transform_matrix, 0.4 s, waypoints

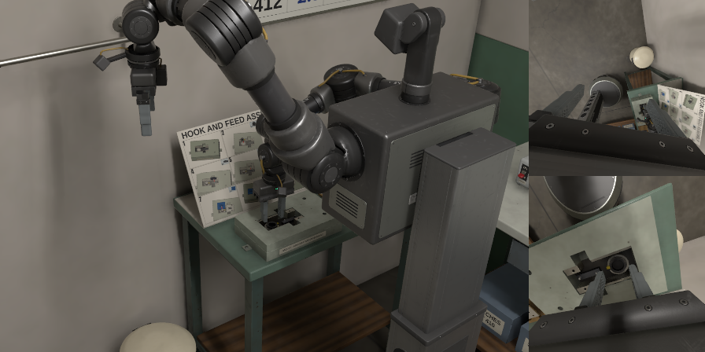R 450 75 74, 1 0 -100, 15 99 0, 43. L 345 495 547, 0 0 -100, 86 -51 0, 110. Base. Camera -824 1043 1169, 69 -51 -52, -58 -81 2
right matrix: -0.989 0.148 0.006 0.450 0.148 0.989 0.002 0.075 -0.006 0.003 -1.000 0.074; gripper: 0.043
left matrix: 0.506 0.862 -0.004 0.345 0.862 -0.506 0.000 0.495 -0.002 -0.003 -1.000 0.547; gripper: 0.110
base: 0.000 0.000 0.000

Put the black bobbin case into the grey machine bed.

right matrix: -0.887 0.461 0.001 0.448 0.461 0.887 0.001 0.078 -0.001 0.002 -1.000 0.083; gripper: 0.037
left matrix: 0.506 0.862 -0.004 0.344 0.862 -0.506 0.000 0.495 -0.002 -0.003 -1.000 0.548
